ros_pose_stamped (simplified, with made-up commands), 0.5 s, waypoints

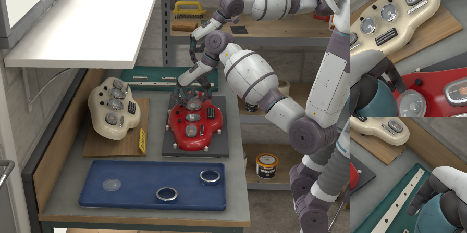R 464 -390 120, 0 0 -100, 98 18 0, 23, tips 21 28 153, 23 88 155, 8 54 93. L 491 -78 70, -13 -1 -99, -96 -25 13, 29, tips 24 -24 136, 24 -91 136, 9 -56 79. Base. Camera 451 1592 925, 6 -88 -48, -100 -6 -1
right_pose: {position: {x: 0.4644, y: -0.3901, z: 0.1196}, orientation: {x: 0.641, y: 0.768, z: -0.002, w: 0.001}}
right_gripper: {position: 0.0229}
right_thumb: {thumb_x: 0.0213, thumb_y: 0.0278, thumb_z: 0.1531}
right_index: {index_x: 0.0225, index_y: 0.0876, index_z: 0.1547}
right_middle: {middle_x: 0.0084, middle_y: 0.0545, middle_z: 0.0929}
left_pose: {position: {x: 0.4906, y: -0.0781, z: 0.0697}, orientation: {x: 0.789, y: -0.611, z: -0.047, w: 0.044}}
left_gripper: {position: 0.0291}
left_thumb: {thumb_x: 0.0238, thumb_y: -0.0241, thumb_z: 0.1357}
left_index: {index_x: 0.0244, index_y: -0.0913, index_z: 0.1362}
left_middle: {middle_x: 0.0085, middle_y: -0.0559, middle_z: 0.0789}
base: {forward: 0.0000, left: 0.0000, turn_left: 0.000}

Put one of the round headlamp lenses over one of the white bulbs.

right_pose: {position: {x: 0.4642, y: -0.3898, z: 0.1195}, orientation: {x: 0.641, y: 0.768, z: -0.002, w: 0.001}}
right_gripper: {position: 0.0224}
right_thumb: {thumb_x: 0.0211, thumb_y: 0.0281, thumb_z: 0.1533}
right_index: {index_x: 0.0222, index_y: 0.0882, index_z: 0.1544}
right_middle: {middle_x: 0.0084, middle_y: 0.0551, middle_z: 0.0928}
left_pose: {position: {x: 0.4918, y: -0.0769, z: 0.0592}, orientation: {x: 0.789, y: -0.611, z: -0.047, w: 0.044}}
left_gripper: {position: 0.0136}
left_thumb: {thumb_x: 0.0240, thumb_y: -0.0278, thumb_z: 0.1348}
left_index: {index_x: 0.0244, index_y: -0.0895, index_z: 0.1369}
left_middle: {middle_x: 0.0085, middle_y: -0.0560, middle_z: 0.0788}
base: {forward: 0.0000, left: -0.0002, turn_left: 0.000}
